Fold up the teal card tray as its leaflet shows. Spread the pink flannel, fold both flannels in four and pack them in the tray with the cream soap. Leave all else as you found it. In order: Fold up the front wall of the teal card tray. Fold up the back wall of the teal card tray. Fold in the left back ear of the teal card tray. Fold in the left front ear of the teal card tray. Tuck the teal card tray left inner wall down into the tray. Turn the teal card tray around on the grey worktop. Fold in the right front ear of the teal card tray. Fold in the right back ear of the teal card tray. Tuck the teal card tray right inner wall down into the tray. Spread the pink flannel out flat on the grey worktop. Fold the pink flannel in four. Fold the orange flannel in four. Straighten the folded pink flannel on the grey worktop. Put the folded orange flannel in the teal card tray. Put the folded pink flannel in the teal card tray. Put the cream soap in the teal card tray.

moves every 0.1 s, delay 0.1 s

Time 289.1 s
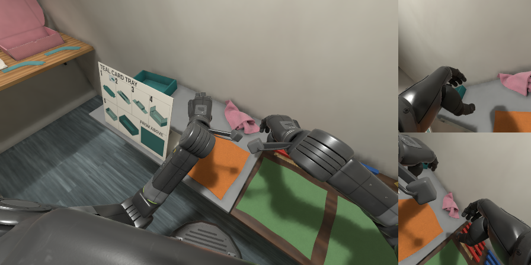C553 R550604323502597525507475596042t515518624i521575626m504575626r487575622l472577610e610599255 L505609356503582557494558418062t515492624i521415625m504415625r487414621l473414610e449631272 E514552

hold
hold
hold
hold
hold
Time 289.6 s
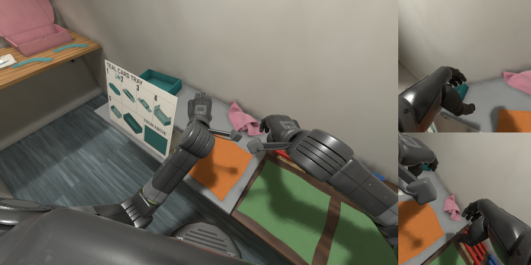C552 R551603324502597526507474596042t515518624i521575626m504575626r487575622l472577610e612599258 L505609356504582558494558419062t515492624i521415625m504415625r487414621l473414610e451631272 E514552

hold
hold
hold
L498506496500501500500t500499500i500501500m500501500r500501500e488500501
L497515493500502500500t500494500i500503500r500505500l499502499e474500502
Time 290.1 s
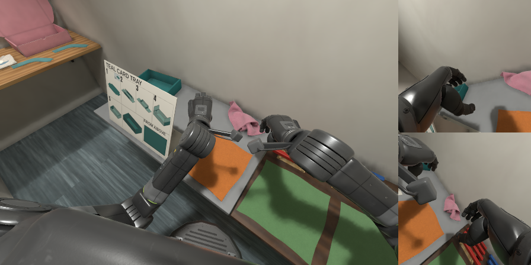C553 R551604323502597526507474596042t515518624i521575626m504575626r487575622l472577610e612599257 L505609356504582558494558418062t515492624i521415625m504415625r487414621l473414610e450631272 E514552

L495526489500504500500t501480498i500511500m500505500l499503499e459499500
R499500502t500501500i500499500 L493533486500505499500t500496500i500505500l500501499e457499493
R501502509499500500500 L492537484500506499500t500499500i500504500m500505500r500504500l500503499e461500483
R504505520498499500500i500498500m500499500r500499500l500499500 L493538483501506499500t499502501i500503500m500505500r500505500l500505500e467500476
R506508533497498500500t500501500 L494538484501506500500t500498500i500504500m500505500r500505500e471499475
